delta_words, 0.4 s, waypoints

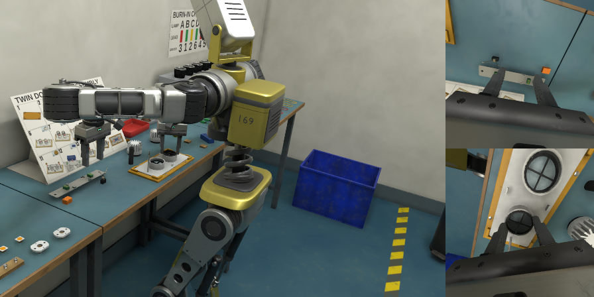R -122 665 1509, 0 100 0, -99 0 -17, 50. L -335 591 1208, -1 100 0, -43 0 -90, 54. Base. Camera 713, 5 38 92, 99 -13 0

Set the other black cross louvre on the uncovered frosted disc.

R right 0 open 15 L right 0 B500500500
